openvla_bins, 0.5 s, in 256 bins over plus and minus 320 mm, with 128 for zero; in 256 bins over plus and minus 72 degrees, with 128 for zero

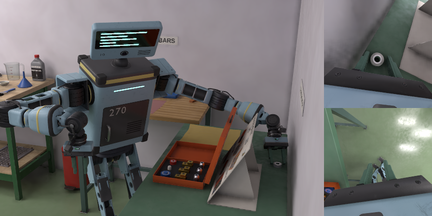R -329 252 1560, 0 95 32, -100 0 0, 31. L 559 260 1866, -3 89 -46, -100 -1 3, 49. Base. Camera 1739, 0 -95 -32

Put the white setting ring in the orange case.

128 128 128 128 128 128 72 128 128 128 128 128 128 67 128 128 128
